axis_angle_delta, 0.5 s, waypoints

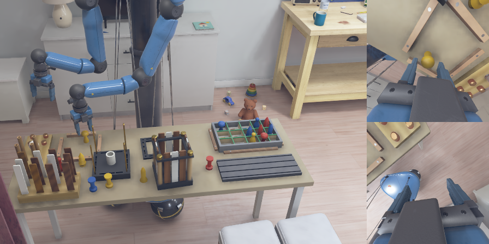R 312 -410 161, 8 -7 -99, 0 -100 7, 94. L 411 -136 73, 0 0 -100, 77 -64 0, 52. Base. Camera 1713 734 1226, -78 -21 -59, -28 96 1

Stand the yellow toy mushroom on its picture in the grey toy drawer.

right position: 0.0 0.0 0.0
left position: 0.0 0.1 -2.2; rotation: 0.13 0.14 -0.98 0.5
base: 0.0 0.0 0.0
